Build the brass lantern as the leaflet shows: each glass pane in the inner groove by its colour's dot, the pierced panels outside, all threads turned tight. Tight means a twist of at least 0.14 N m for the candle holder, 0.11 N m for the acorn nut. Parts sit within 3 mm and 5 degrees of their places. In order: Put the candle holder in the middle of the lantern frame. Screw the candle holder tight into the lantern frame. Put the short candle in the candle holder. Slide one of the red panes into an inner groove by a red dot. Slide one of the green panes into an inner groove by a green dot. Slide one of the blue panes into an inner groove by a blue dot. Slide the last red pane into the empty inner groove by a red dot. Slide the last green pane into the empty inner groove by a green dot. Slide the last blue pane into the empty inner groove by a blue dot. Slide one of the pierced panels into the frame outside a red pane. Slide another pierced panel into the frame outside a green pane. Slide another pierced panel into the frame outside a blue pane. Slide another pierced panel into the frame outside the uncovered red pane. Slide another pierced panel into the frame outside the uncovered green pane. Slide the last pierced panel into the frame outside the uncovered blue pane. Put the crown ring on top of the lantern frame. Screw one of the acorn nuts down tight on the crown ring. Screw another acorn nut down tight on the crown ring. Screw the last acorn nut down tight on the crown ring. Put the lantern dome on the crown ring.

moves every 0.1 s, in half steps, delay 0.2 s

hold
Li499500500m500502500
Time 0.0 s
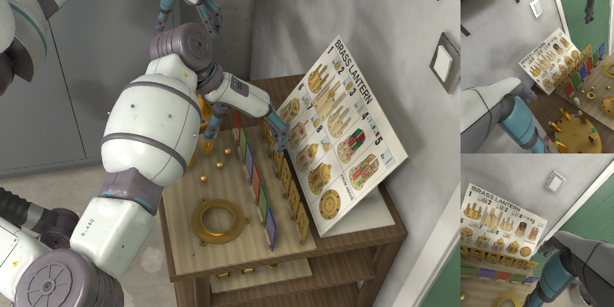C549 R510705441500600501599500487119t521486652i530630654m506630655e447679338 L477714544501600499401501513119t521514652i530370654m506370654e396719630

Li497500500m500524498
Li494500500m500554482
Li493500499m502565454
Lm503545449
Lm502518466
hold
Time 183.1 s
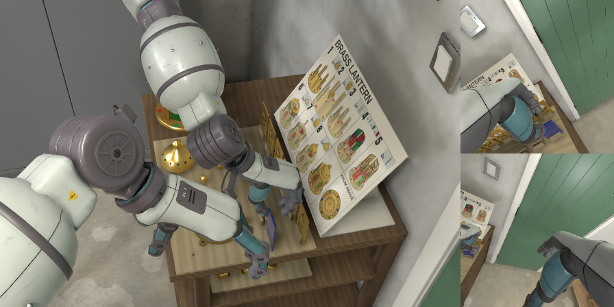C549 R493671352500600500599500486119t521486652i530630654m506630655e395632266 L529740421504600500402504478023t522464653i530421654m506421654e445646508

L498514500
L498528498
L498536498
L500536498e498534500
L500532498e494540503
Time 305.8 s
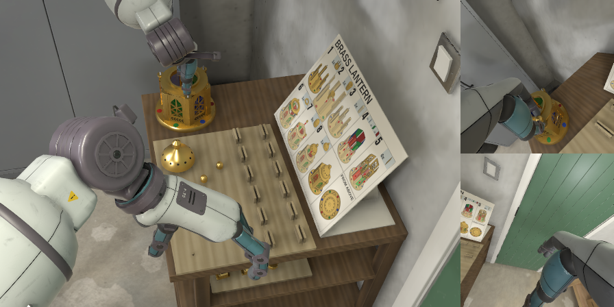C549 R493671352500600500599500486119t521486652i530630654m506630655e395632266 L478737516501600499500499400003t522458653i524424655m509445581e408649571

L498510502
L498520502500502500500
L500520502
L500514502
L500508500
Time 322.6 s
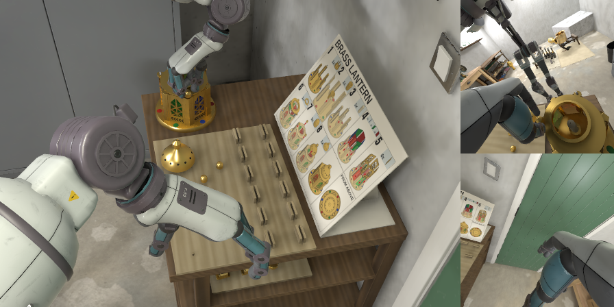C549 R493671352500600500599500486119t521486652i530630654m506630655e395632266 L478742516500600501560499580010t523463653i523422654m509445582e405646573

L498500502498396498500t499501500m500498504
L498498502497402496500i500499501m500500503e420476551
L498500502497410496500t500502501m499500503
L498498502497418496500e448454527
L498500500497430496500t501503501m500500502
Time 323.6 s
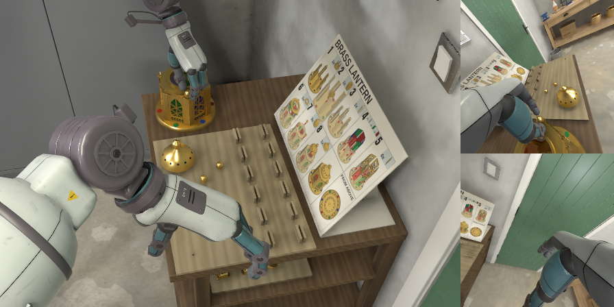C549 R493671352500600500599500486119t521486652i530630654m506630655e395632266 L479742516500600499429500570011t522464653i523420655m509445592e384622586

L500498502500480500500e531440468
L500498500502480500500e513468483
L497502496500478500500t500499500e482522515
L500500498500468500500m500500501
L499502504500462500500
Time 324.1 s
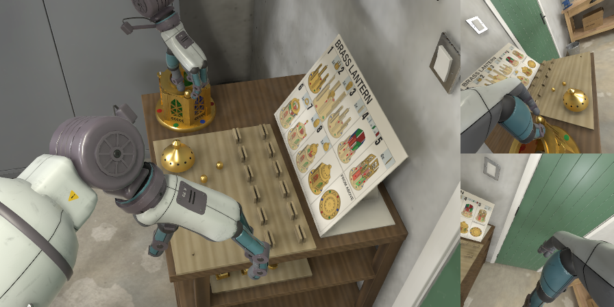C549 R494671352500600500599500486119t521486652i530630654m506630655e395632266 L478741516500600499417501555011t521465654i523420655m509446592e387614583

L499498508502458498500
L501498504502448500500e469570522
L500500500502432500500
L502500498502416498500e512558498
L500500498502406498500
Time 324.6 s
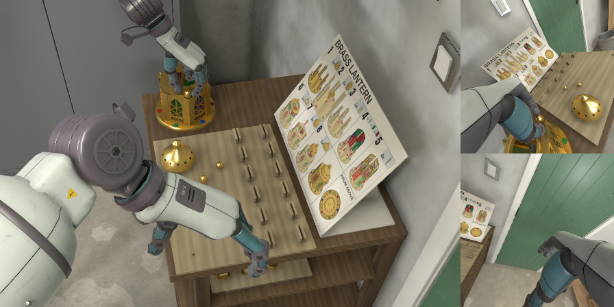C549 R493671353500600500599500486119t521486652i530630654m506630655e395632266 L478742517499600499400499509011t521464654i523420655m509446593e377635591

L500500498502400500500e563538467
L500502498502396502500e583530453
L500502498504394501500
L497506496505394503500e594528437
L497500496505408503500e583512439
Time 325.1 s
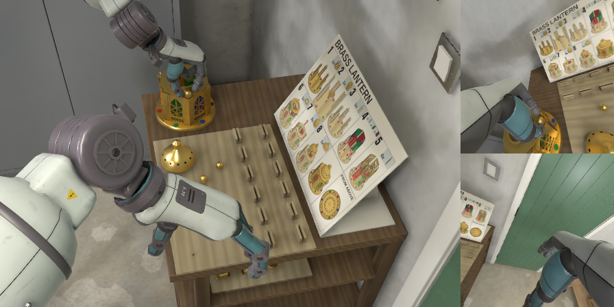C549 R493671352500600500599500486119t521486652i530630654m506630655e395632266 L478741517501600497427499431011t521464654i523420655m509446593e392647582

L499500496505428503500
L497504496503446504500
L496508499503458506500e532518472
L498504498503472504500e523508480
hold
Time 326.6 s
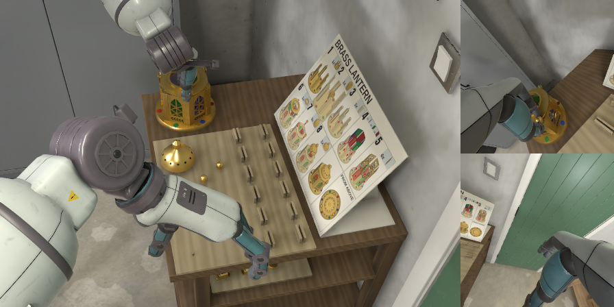C549 R493671352500600500599500486119t521486652i530630654m506630655e395632266 L478743516500600500496500400005t521460653i524424655m509446593e407652571

L500500502498540500500t502486496i502512496e479480520
L500500502500556500500i502511497m500500496
L500500502500572498500m500500496e454470539
L500500502498588498500m500500496
L500500502498602498500m500500496e419466557
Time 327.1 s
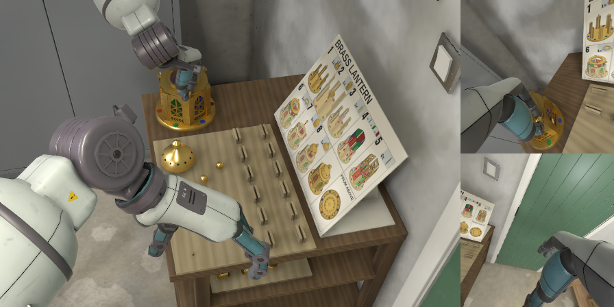C549 R493671352500600500599500486119t521486652i530630654m506630655e395632266 L478743516500600500454500411002t521459653i524426654m509446587e400647577

L500500502498606498500m500500496
L500500502496606499500e415466549
L500500502496602499500m500500497
L500500500496596499500e453454522
L500500500496586501500m500499498
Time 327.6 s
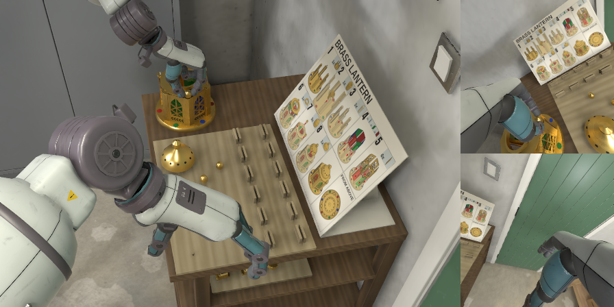C549 R493671352500600500599500486119t521486652i530630654m506630655e395632266 L478743517500600501401500488002t522459652i524426654m509446582e381637589

L500500500496576501500e514422485
L500500500496552499500t501489497m500498498
L502498500496530501500
L500500500498520502500
L500500500498518500500
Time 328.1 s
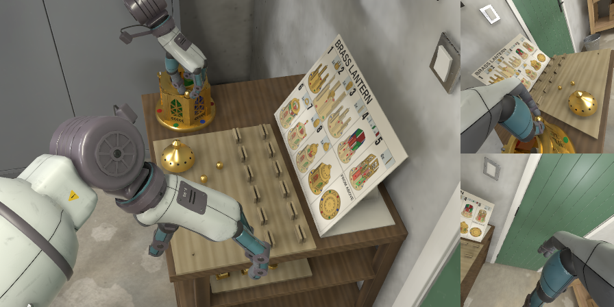C549 R493671352500600500599500486119t521486652i530630654m506630655e395632266 L478742516501600500411501546003t521458652i524425654m509444579e383621586

L500500500498518500500e530456472
L500500500500516502500e521472480
L500500500500516502500e509494492
L502500498500522500500
L499502496500528500500
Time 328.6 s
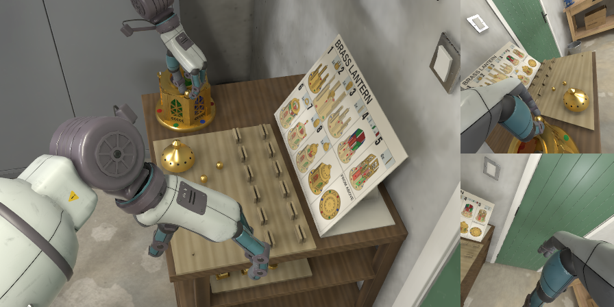C549 R493671352500600500599500486119t521486652i530630654m506630655e395632266 L479742516500600500421501561003t522459653i524426654m509444578e389612581

L497500496498534500500
L499500496498536500500
L499502496498544500500e486576515
L499500494498558500500
L499500496498570500500
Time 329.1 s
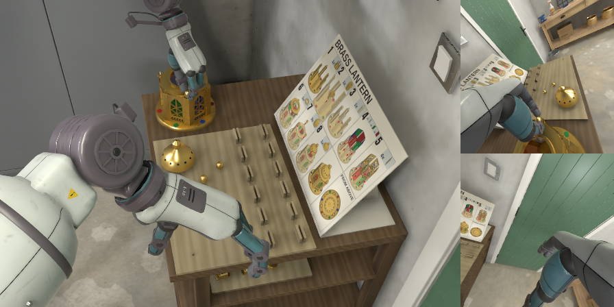C549 R493671353500600500599500486119t521486652i530630654m506630655e395632266 L479742516500600500443500582003t521459653i524426654m509444578e381634589

L500500498498578500500
L500502498498586500500e559542465
L499502496500594502500t502486496
L501500496502600502500e585516442
L501500496502604502500e590506433
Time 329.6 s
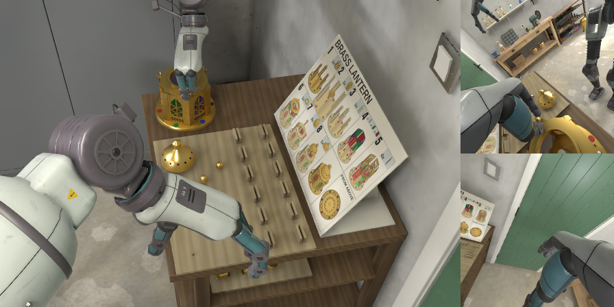C549 R493671353500600500599500486119t521486652i530630654m506630655e395632266 L478743516501600498525501597004t521460653i524427654m509444578e392648583

L499500496502606502500e589498430
L499500496502608502500
L499500496504608501500e575480432
L497500496504608501500e568464435
L498500498506590501500
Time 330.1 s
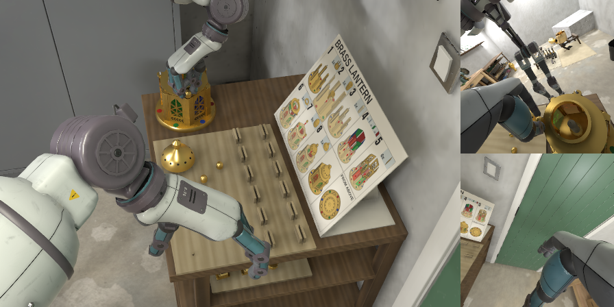C549 R494671353500600500599500486119t521486652i530630654m506630655e395632266 L478743516501600497592500540004t523460653i525427654m509444578e412647567

L500500498506556501500
L498500498504530501500
L498500498504522499500e512488486
L500500498502518500500
hold
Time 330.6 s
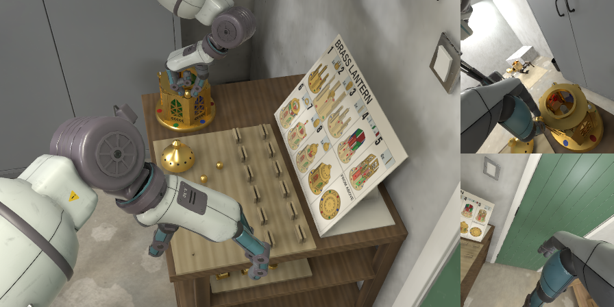C549 R493671353500600500599500486119t521486652i530630654m506630655e395632266 L478743515500600498600500490004t524460653i525427654m509444578e419643560

L498500498
hold
hold
L500500500502498500500t499493498i500505498
L500498502502494498500t501500500i500501500
L500496502502486498500t500501500i500499500
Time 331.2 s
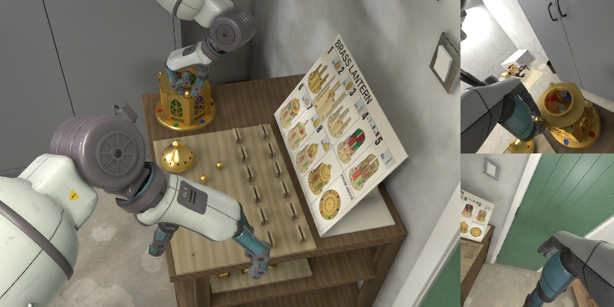C549 R494671353500600500599500486119t521486652i530630654m506630655e395632266 L478743515499600498599500486004t524459653i525427654m509444578e419643559

L500494502502478498500t500501500
L500496502502462500500t500501500i500499500
L502500502502444500500t500501500i500499500e483508519
L502502502500422500500t500502500i500498500
L501500504500402500500e452512549
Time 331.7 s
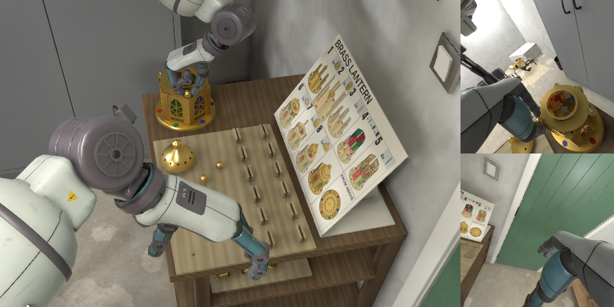C549 R493671352500600500599500486119t521486652i530630654m506630655e395632266 L478742515501600500599500517007t524461653i524424654m509444578e417644562

L501500504500392500500m500501502
L501500504498392498500t499501500i499498500m500501507e424504566
L498502502498392498500t498501500i499497500m500500507
L501498504498392498500m500500506e410490568
L498500502498396498500
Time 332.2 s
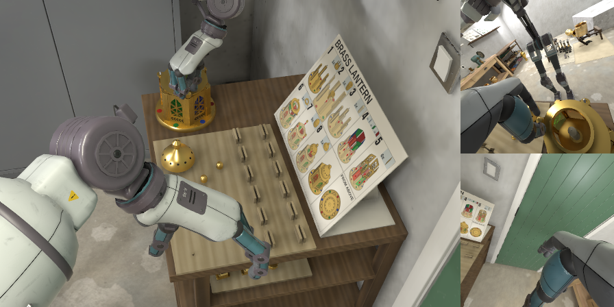C549 R493671352500600500599500486119t521486652i530630654m506630655e395632266 L479742516500600501542499591010t523463653i524421654m509445584e400646577

L500498502499402496500m500500503e418474551
L499498504499410496500m500500503
L498498502497418496500e450452527
L498502500497430496500m500500503
L500500500499442496500e494430499
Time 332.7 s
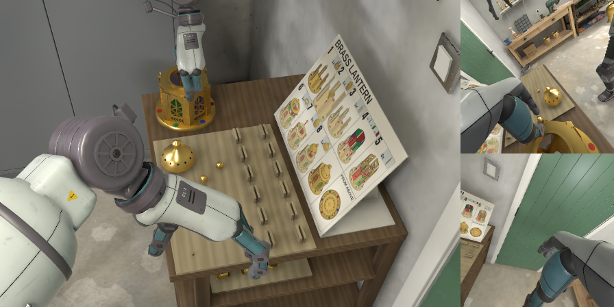C549 R493671352500600500599500486119t521486652i530630654m506630655e395632266 L479742517499600500456499590010t521463653i523420654m509445589e382637588

L500500500500454498500m500500502
L498500500500468498500
L498500500500476498500m500501501e526434475
L500498502502480498500e533430468
L500498502502482500500e529440469
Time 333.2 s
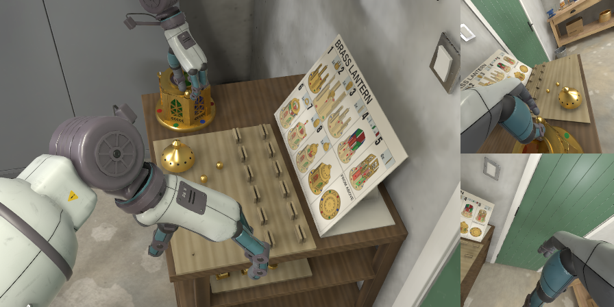C549 R493671352500600500599500486119t521486652i530630654m506630655e395632266 L479742516500600499426501567011t521464653i523420654m509445592e385619585

L498500500500482502500e515470483
L498500498500480500500
L498504498500470500500e458568540
L502498502500460500500
L499498506502454500500
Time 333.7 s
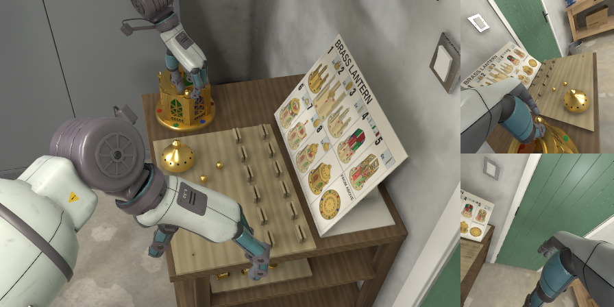C549 R494671352500600500599500486119t521486652i530630654m506630655e395632266 L478742516500600499414500552010t521464653i523420654m509446592e385618585

L501498504502442498500
L502498500502426498500e484574513
L500500500502414498500
L500500498502406500500e541544481
L500502498502400500500e569532464
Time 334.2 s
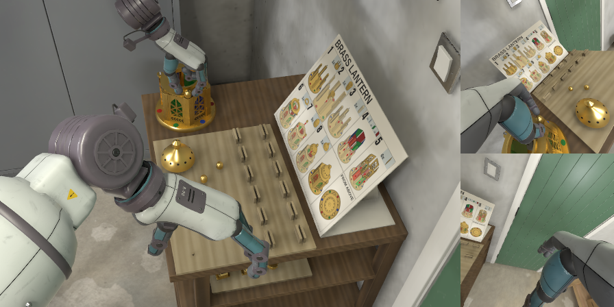C549 R493671352500600500599500486119t521486652i530630654m506630655e395632266 L478741517500600498401500489010t522464653i523420654m509446592e378639590

L502500498504396499500
L500502498504394501500e592534443
L497504496505394503500
L497502496505410503500e574532444
L497502496503432504500
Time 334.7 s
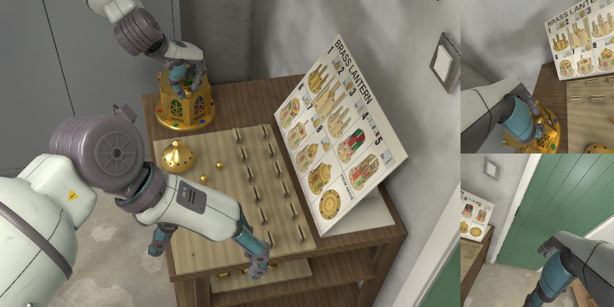C549 R493671352500600500599500486119t521486652i530630654m506630655e395632266 L478742517502600498453499412010t522464653i523420654m509446592e397649579

L498502498503448504500
L495506497503458506500e531520470
L497504496501472504500
L500504498i500499501
hold
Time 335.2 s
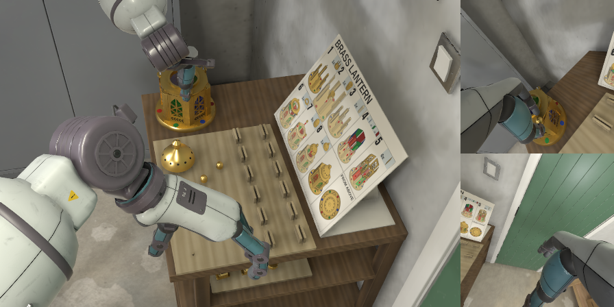C549 R493671352500600500599500486119t521486652i530630654m506630655e395632266 L478742516501600499498499400010t522464653i523420654m509446592e406654571

hold
Li499500500
L500502500502504500500t500496500i500503500
L500502500502508500500i500505500
L500500498500514502500t500496500
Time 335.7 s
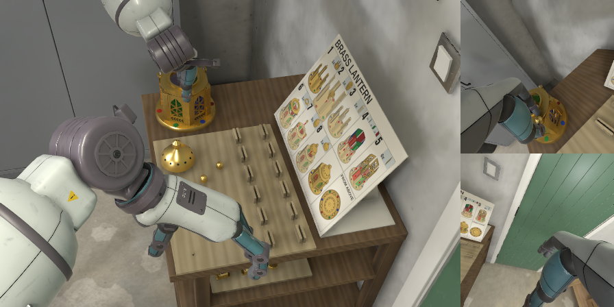C549 R493671352500600500599500486119t521486652i530630654m506630655e395632266 L478743516501600500499500400008t522463653i523422655m509446592e407655571

L500498500500526500500t500499500i500501500
L500500502500538500500t500495498i501505498m500500499e481478520
L498500502498554500500t501490497i502510496m500500496
L500498500498568500500t501487496i502513496e456470538
L500498502498586498500m500500496
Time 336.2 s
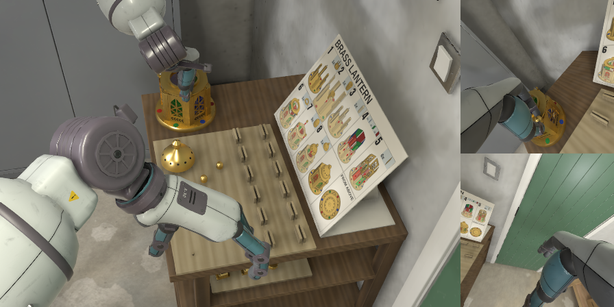C549 R493671352500600500599500486119t521486652i530630654m506630655e395632266 L478743516500600500475500403004t522460653i524426654m509446592e402651575

L500498502498602498500m500500496e421462557
L498498500498606498500m500500496
L498498500496606499500m500500496e415466549
L500500500496600501500m500500496
L500498502496594501500e450458525
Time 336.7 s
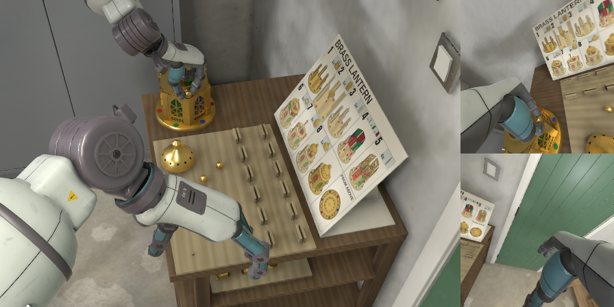C549 R493671352500600500599500486119t521486652i530630654m506630655e395632266 L478743516499600501406500467002t522459652i524426655m509446584e384641588

L498498500496584499500m500500497
L498500500494576499500e501432494
L500500500496558501500m500499498
L502498502498534500500
L500498500498520500500
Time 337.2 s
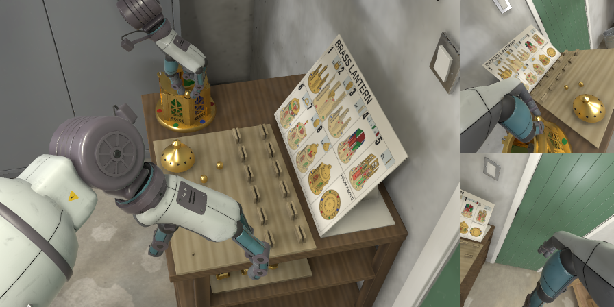C549 R493671352500600500599500486119t521486652i530630654m506630655e395632266 L478743516501600501408500540002t522458652i524425655m509445580e380626588

L500498500498516500500
L500500498498516502500
L500498500498518502500e544436460
L500498502500518502500e530462472
L502500500500518500500
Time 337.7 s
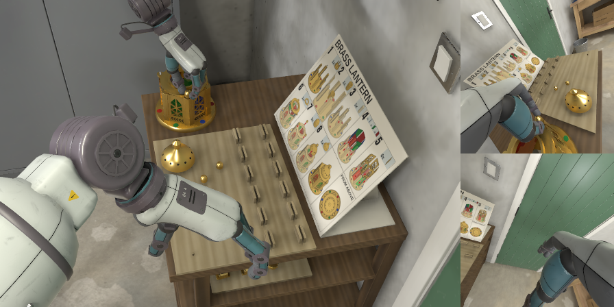C549 R493671353500600500599500486119t521486652i530630654m506630655e395632266 L478743516501600500416501554003t522458652i524425655m509445579e388614582

L500500498500522500500
L498500500500528500500
L498500502498532500500
L498500502498536500500
L500500500500546500500
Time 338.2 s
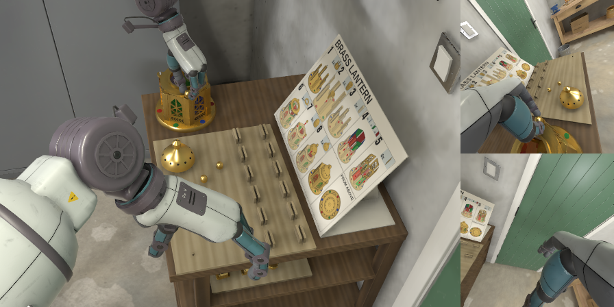C549 R493671353500600500599500486119t521486652i530630654m506630655e395632266 L479742516501600500432500573003t522458652i524426655m509445579e383627587

L500498500500558500500e504564501
L500500500498572502500
L500500500498582502500e545546476
L500500500500588502500
L500500500500594502500e577522450
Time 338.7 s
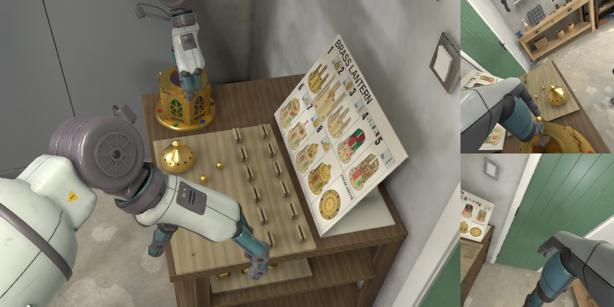C549 R493671352500600500599500486119t521486652i530630654m506630655e395632266 L479743516501600500477500597003t522458652i524426655m509445579e386643587

L500500500500602502500
L500500498502606502500e588506434
L500500500505606503500
L500500500505608503500e579490431
L498500500504608501500e570482435
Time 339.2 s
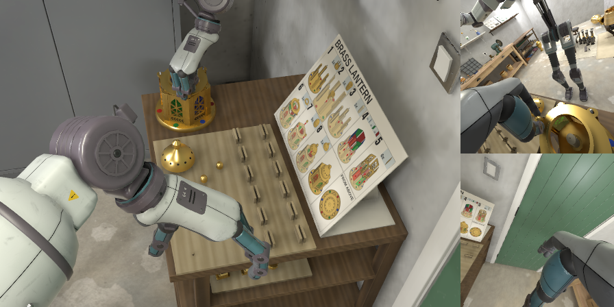C549 R493671352500600500599500486119t521486652i530630654m506630655e395632266 L478743516502600498564500577003t522458652i524426655m509445579e406648572

L498498500504606501500
L498498500504580501500e539484459
L500500500506546501500
L500498502504528501500
L498498502504524501500
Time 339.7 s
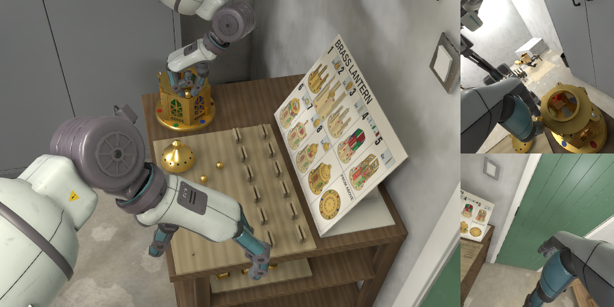C549 R494671352500600500599500486119t521486652i530630654m506630655e395632266 L478743516501600498600499498003t522459652i524426655m509445579e418644561

L500500500504516499500
L500500500
hold
L500500502500500500500
hold
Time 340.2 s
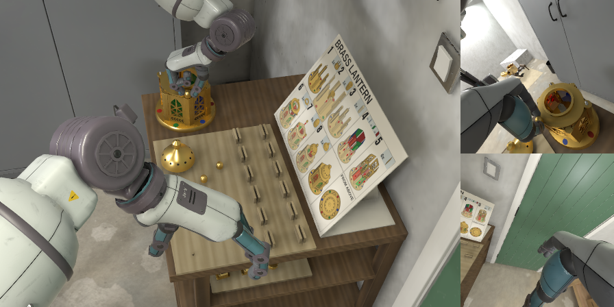C549 R493671352500600500599500486119t521486652i530630654m506630655e395632266 L478743516501600500599499486003t522459652i524426655m509445579e419643559

Lt501491498i502511497m500499499
L500498500500498500500t501496499i501505499m500500499
L500498500500496500500t501500500i500499500m500501500
L500498500500490500500t500501500m500501501
L500496500500480500500
L500496500500466500500t500501500i500499500e492500510
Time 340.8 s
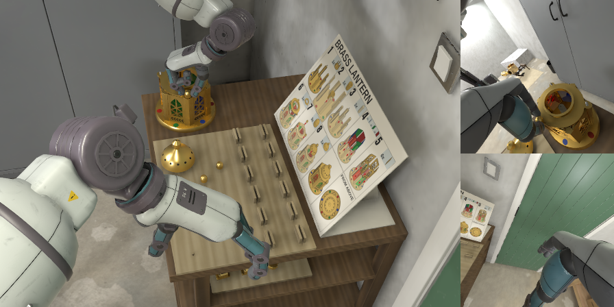C549 R493671352500600500599500486119t521486652i530630654m506630655e395632266 L478743516500600499599499489005t522460653i524425655m509445579e419644560

L500498500500450500500t500502500i500498500
L502498502500426500500t500502500e471512531
L500502502500404500500t500502500i499497500m500500502
L500500502500394498500m500500507e439512559
L499500504498392498500e426504566
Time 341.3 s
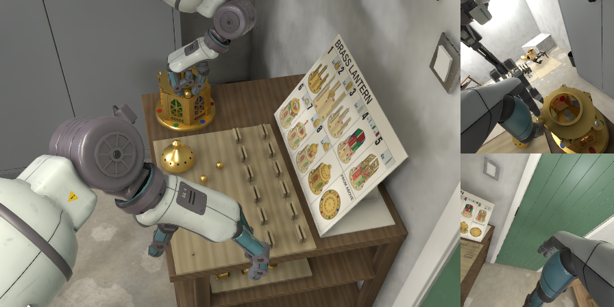C549 R493671352500600500599500486119t521486652i530630654m506630655e395632266 L479742516500600501593499538008t522462653i524423655m509445580e412646566

L500498502498392498500t500501501i500499500
L498500502498394498500m500502505e410496568
L498500502497396496500t500501500m499502505e411484562
L500498502497400496500
L498498502497408496500m500499502e426470543
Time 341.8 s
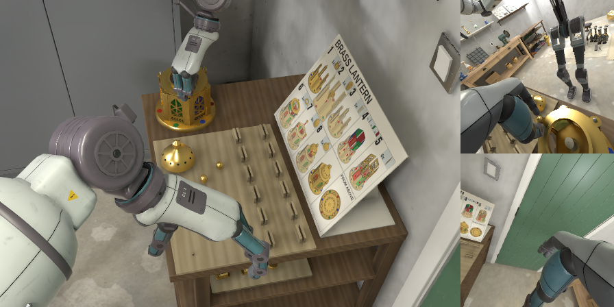C549 R493671352500600500599500486119t521486652i530630654m506630655e395632266 L479742516499600502508498600009t520463653i523420655m509447590e392645583

L496500501497416496500m500499502
L498500500497428496500t501503501m500499502e465446518
L498500500499440496500m500499501
L500500500499450496500
L498500498500464498500e515430483
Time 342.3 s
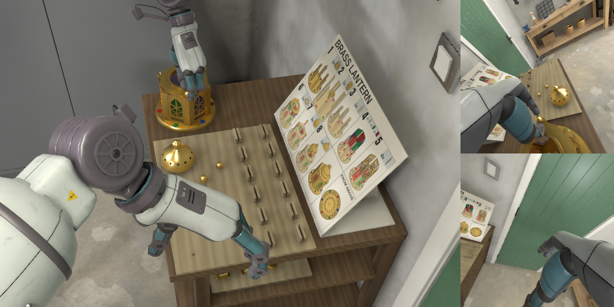C549 R493671352500600500599500486119t521486652i530630654m506630655e395632266 L479742517499600500442499582009t522463653i523420655m509446592e381632589

L498500498500474498500
L500500502502478498500
L498502500502478500500t499500500e526446473
L498498500500480500500
L497500496500474500500t500499500
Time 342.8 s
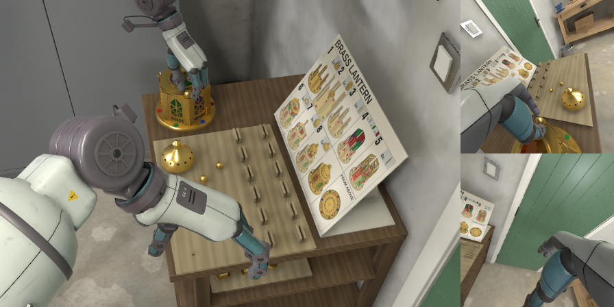C549 R493671352500600500599500486119t521486652i530630654m506630655e395632266 L479742516500600500421501561012t522465653i523420655m509446593e387614583

L498502500500462500500
L501498506500454500500
L501498506502446500500e464576527
L500498500502434498500
L502500498502420498500e502562502
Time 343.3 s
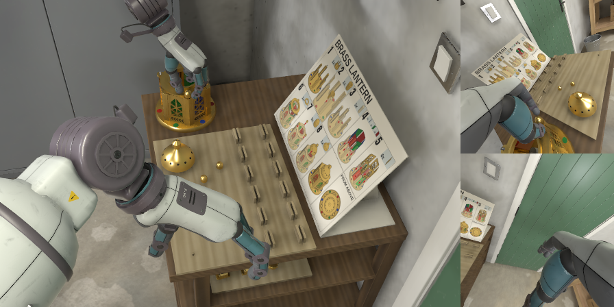C549 R493671353500600500599500486119t521486652i530630654m506630655e395632266 L478742517499600499404499526011t522464653i523420655m509446593e378631590

L502498500502408498500
L500498500504402497500e558538472
L498504498504398499500
L500502498504394501500e590532446
L500500498503392504500e594524437
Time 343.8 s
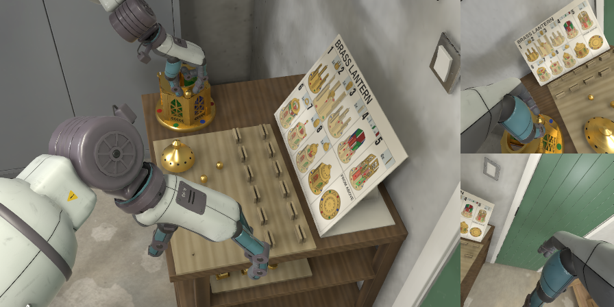C549 R493671352500600500599500486119t521486652i530630654m506630655e395632266 L478742517501600498412500452011t522464653i523420655m509446593e387645586

L499500496505402503500e586516436
L497502496505422503500
L497500496505442503500e544518462
L496506499503454504500
L498506498503466504500
